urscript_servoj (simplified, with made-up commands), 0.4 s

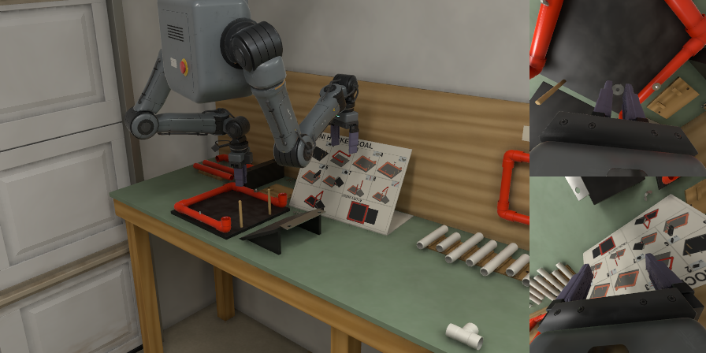R joints 18 -7 -30 96 8 -115 24, 462 -19 280, 0 0 -100, 0 100 0, 94. L joints -38 6 5 124 -55 -82 7, 184 236 124, 1 3 -100, 74 67 3, 21. Torso joints 714. Base. Camera -586 -1528 873, 41 84 -36, 89 -45 -4
right: servoj([0.3126, -0.1224, -0.5270, 1.6698, 0.1311, -2.0046, 0.4180])
right: rq_move(0)
left: servoj([-0.6668, 0.1027, 0.0945, 2.1708, -0.9635, -1.4380, 0.1191])
left: rq_move(197)
set_torso([0.714])
set_base([0.000, 0.000, 0.0000])

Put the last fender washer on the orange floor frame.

right: servoj([0.3131, -0.1226, -0.5280, 1.6694, 0.1313, -2.0036, 0.4189])
left: servoj([-0.7746, 0.2107, 0.0172, 2.2155, -0.8676, -1.3540, 0.2438])
left: rq_move(204)
